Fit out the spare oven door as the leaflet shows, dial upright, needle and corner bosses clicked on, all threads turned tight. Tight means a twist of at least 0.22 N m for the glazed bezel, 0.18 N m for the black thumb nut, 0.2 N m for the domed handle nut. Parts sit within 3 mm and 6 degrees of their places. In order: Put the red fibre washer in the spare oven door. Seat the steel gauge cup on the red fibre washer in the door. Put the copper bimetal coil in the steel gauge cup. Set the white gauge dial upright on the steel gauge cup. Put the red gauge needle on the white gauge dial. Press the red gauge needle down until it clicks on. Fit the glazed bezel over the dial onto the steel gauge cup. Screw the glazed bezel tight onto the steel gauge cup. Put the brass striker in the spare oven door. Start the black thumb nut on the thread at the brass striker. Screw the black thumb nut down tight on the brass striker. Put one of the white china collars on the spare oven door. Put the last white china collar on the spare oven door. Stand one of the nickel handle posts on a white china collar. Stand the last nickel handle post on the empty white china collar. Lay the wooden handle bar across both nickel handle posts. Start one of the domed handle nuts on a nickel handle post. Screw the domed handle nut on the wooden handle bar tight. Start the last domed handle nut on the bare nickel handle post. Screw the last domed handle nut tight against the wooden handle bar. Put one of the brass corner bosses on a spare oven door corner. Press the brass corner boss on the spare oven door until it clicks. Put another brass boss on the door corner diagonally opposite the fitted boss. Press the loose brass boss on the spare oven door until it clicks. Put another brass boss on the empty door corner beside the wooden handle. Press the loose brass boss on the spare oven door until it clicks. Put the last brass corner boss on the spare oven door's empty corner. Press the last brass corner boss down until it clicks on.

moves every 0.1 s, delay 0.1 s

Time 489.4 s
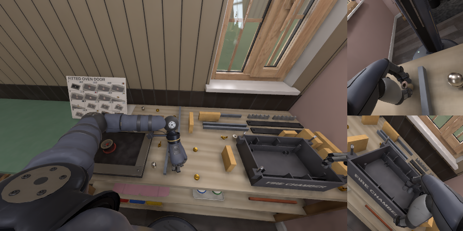C542 R641604286500600500485500599063t515508624i523586626m506586625r490540566l479539560e632563185 L502645315500600500472500596010t515466624i524442625m507440626r490460563l479461556e423584330 E526542

L497471502500493500500r500500497l500500498
L492460504500488500500t501487496m499507497r500500497l500500498
L484455508500483500500l500500498
L476456512499480500500t501486496i499507498m499508497r500499498l500499498
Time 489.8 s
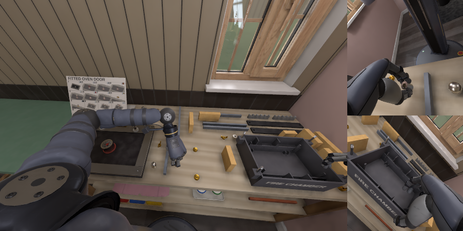C542 R641604286500600500485500599063t515508624i523586626m506586625r490540566l479539560e632563185 L501634316500600501463499593010t515466625i524442625m507440626r490460559l479460554e418580330 E526542

L469462516499478500500t502485495
L464469519500477500500r500499498l500499499
L459475521500475500500r499499499l500499499
L457480522500473500500i498508497
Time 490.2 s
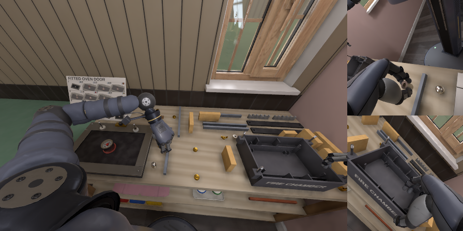C542 R641604286500600500485500599063t515508624i523586626m506586625r490540566l479539560e632563185 L486616324500600500432500574009t515465624i524442626m506441626r490459557l478459552e401569321 E526542

L455485523500473500500
L454488524500472500500m500508496r500498499
L453492524500471500500
L454494524500471500500
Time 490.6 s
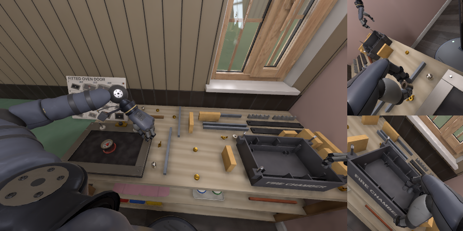C542 R641604286500600500485500599063t515508624i523586626m506586625r490540566l479539560e632563185 L467610334500600500408500540009t515466624i524442626m506441625r490458556l478458551e384558304 E526542

L454496524500470501500
L453497524500470501500e487484466
L453498524500470500500e490489469
L453499525500470500500
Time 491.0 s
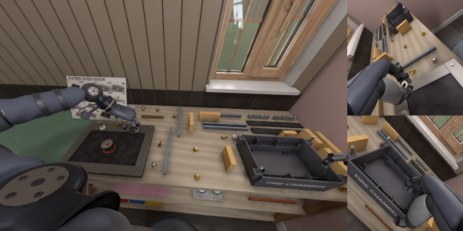C542 R641604286500600500485500599063t515508624i523586626m506586625r490540566l479539560e632563185 L447608345500600500400500496009t515466624i524442625m506441625r490457556l478458551e375549288 E526542

L453501524500471500500
L453502524500471501500
L453501524500472501500
L453502525501473500500
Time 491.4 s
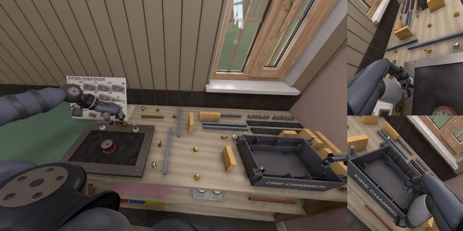C542 R641604286500600500485500599063t515508624i523586626m506586625r490540566l479539560e632563185 L427609356500600499411500453009t515466624i524442625m506441625r490457556l478458551e373545278 E526542

L453503525501473500500
L454504524500474501500
L454505524500476501500
L454507524500478500500
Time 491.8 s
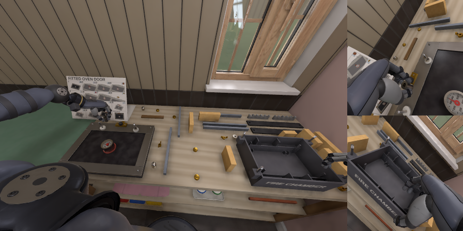C542 R641604286500600500485500599063t515508624i523586626m506586625r490540566l479539560e632563185 L407610366500600499436500423009t515466624i524442625m506441625r490457556l478458551e373542275 E526542

L457511522500481500500
L463516519501484501500
L474519514501488501500
L487520507500493501500
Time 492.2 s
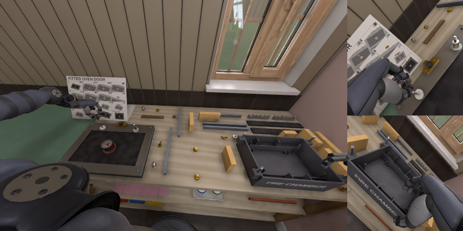C542 R641604286500600500485500599063t515508624i523586626m506586625r490540566l479539560e632563185 L390615376501600500459500409009t515466624i524442625m506441625r490457556l478458551e374543279 E526542

L496515502500497501500
L499507500
hold
hold
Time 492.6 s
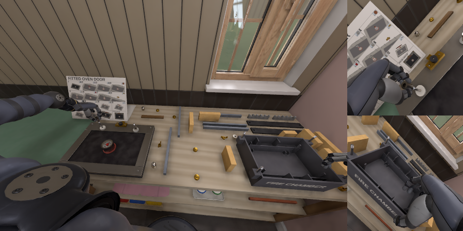C542 R641604286500600500485500599063t515508624i523586626m506586625r490540566l479539560e632563185 L387621377500600500463500407009t515466624i524442625m506441625r490457556l478458551e374545281 E526542

Lt501486496m500507497
L501500500
hold
L502501499
L502503499
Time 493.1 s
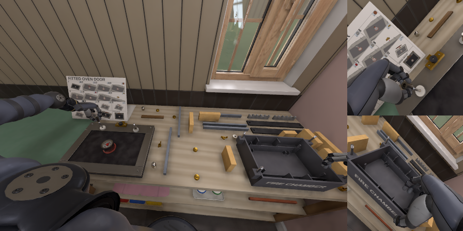C542 R641604286500600500485500599063t515508624i523586626m506586625r490540566l479539560e632563185 L387621377500600500463500407010t515466625i524442625m506441625r490457556l478458551e374545281 E526542

L500505499
L500506500
L500506500
L500506500
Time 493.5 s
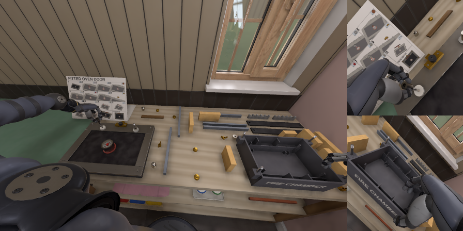C542 R641604286500600500485500599063t515508624i523586626m506586625r490540566l479539560e632563185 L388623377500600500463500407010t515466625i524442625m506441625r490457556l478458551e374545282 E526542

L500505500
L500505500
L500505500
L500506500
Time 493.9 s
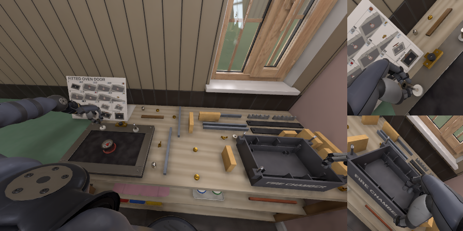C542 R641604286500600500485500599063t515508624i523586626m506586625r490540566l479539560e632563185 L388625377500600500463500407010t515466625i524442625m506441625r490457556l478458551e374546282 E526542

L500506500
L500505500
L501505500
L501506500
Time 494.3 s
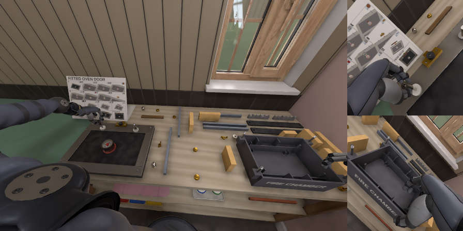C542 R641604286500600500485500599063t515508624i523586626m506586625r490540566l479539560e632563185 L388627377500600500463500407010t515466625i524442625m506441625r490457556l478458551e374546283 E526542

L500506500
L500506500
L500505500
L500505500
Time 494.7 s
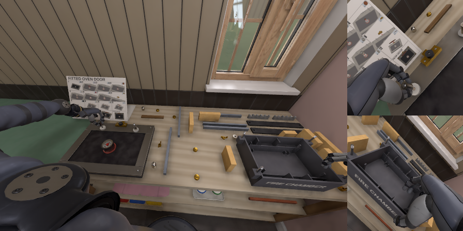C542 R641604286500600500485500599063t515508624i523586626m506586625r490540566l479539560e632563185 L388630377500600500463500407010t514466625i524442625m506441625r490457556l478458551e375547284 E526542

L500505500
L500506500
L500506500
L501506499
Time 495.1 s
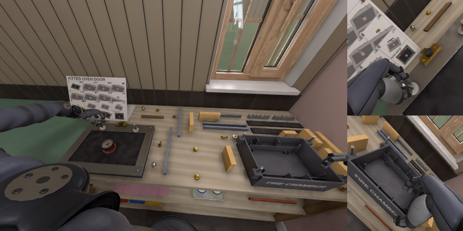C542 R641604286500600500485500599063t515508624i523586626m506586625r490540566l479539560e632563185 L388633377500600500463500407010t514466625i524442625m506441625r490457556l478458551e375548285 E526542

L501505499
L500505500
L500504500
hold
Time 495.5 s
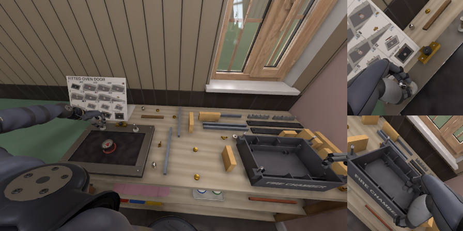C542 R641604286500600500485500599063t515508624i523586626m506586625r490540566l479539560e632563185 L388635377500600500463500407010t514466625i524442625m506441625r490457556l478458551e375549286 E526542

hold
hold
hold
R497503511t500507500i500494500m500493500 Lt501491497i499505498m500504498
R495505524499501500500t500512500i500488500m500488500 Lt500498500i500501500m500501500
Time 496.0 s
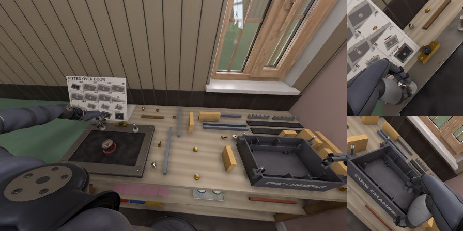C542 R641604286500600500485500599063t515508624i523586626m506586625r490540566l479539560e632563185 L388636377500600500463500407010t514466625i524442625m506441625r490457556l478458551e375549286 E526542

R492509537498503500500t500512500i500489500m500488500 Lt500501500i500499500m500499500
R490511545498503500500t500502500i500497500m500499500 L501498501t500503500i500497500m500498500
R488511550498504499500t501514498i500493499m500493498r500500499l500500499 L500488500t500503500i500496500m500496500
R488511552498504499500t500501500i500496500m500496500r500500501l500499500 L501477500t501505500i500493500m500494500r500501501l500501501
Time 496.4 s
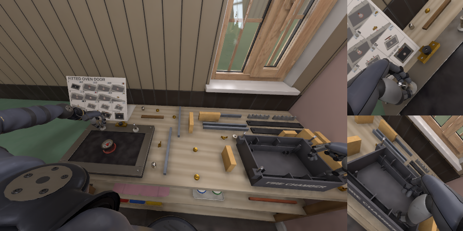C542 R638607300500600498488502599041t515519624i523575626m506574625r490540566l479539560e634571200 L388635377500600500463500407014t514468625i524441625m506439626r490457556l478458551e375549286 E526542

R488512552498504499500t500503500i500496500 L506466501t501507500i500492500m500493500r500501502
R488512552498505500500t501514497i499492499m500494499r500500499l501500499 L514462503500501500500t501505500r500502506l501502505
R488512552498505500500t503533488i498483495m499485494r500500497l501500497 L530470506500502500500r500501504l501501504
R488511553498505499500t500497500i501502500m500501500r500501500l500501500e483501554 L545482510500502500500l501502504
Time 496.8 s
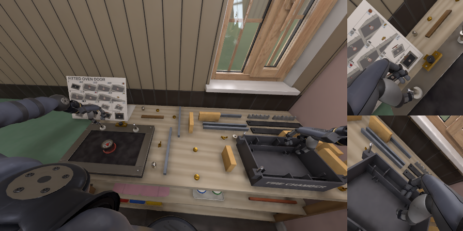C542 R633612323500600494494506600028t515526624i523569625m506569625r490540566l479539559e631577224 L391622377500600500463500407028t515475625i524432625m506432626r490459559l478460553e374545282 E526542

R488512553498505499500t499485504i501508502r500500501l500500501e479499554 L553491512500503499500r500502503l501501503
R488513552498504499500e475497552 L553494512500503499500r500502503
R489519548498504500500 L554495511500503500500r500501503l500500502
R491524542498504500500 L554496511500503500500
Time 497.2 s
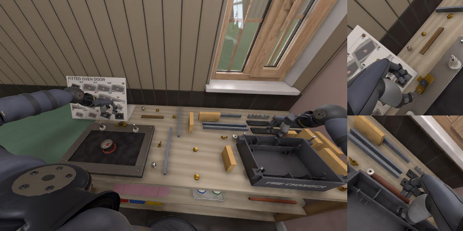C542 R628617345500599490501510599029t515526624i523570626m506569625r490540566l479539559e622577247 L411617381500600500459500409029t515476625i524432625m506431626r490461563l479462558e376546287 E526542

R494534528499503499500 L554497511500504500500r500499501l500500501
R497539515499503499500 L554497512500504500500r500499501l500499501
R500536505 L554496511500504500500r500499501
R501525501 L554496511500504499500
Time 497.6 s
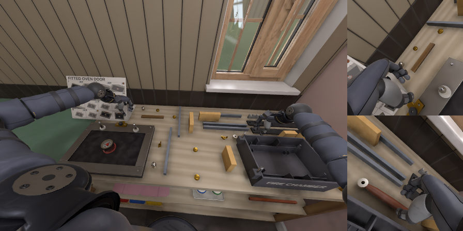C542 R625630358499599487506513599032t515523625i523570626m506570625r490540566l479539559e611579262 L435615386500600500454500411030t515476625i524432625m506431626r490460565l479461559e381555298 E526542

R502514499 L554497511500504499500
L553498511500504500500e526521531
L553498511501504500500e529517531
L554498511501504500500
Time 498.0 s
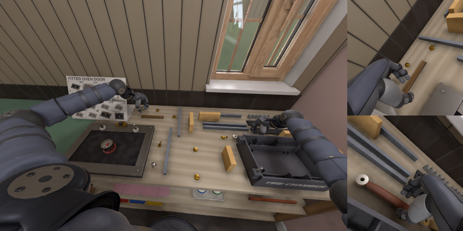C542 R625638359499599487506513599032t515523625i523570626m506570625r490540566l479539559e608581264 L458614391500600499449500414030t515476625i524431625m506431626r490460566l479461560e390565312 E526542

L554499511500504500500
L554498511500504500500
L553498511500504500500
L553498511501504500500
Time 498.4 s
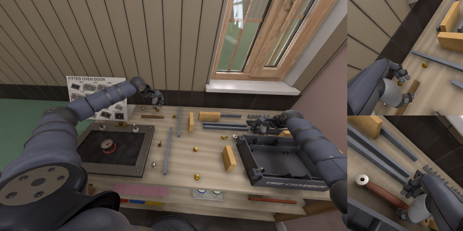C542 R625637359499599487506513599032t515523625i523570626m506570625r490540566l479539559e609582263 L478614395500600500445500417030t515476625i524431625m506431626r490460566l479461560e406572324 E526542

L554499511501503500500
L554498511501503500500
L553498511500503500500e548499518
L552498511500503500500
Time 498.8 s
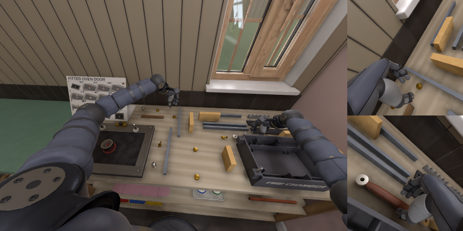C542 R625637359499599487506513599032t515523625i523570626m506570625r490540566l479539559e609581263 L504613400500600500440500420030t515476625i524431625m506431626r490460566l479461560e425576334 E526542

L549498511501503500500
L544499509
L535499507501501499500
L525499505500501499500
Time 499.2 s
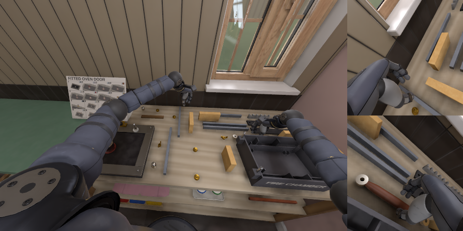C542 R625637359499599487506513599032t515523625i523570626m506570625r490540566l479539559e608581263 L523612404499600500437499423030t515476625i524431625m506431626r490460566l479461560e446574339 E526542

L512498503
hold
hold
hold
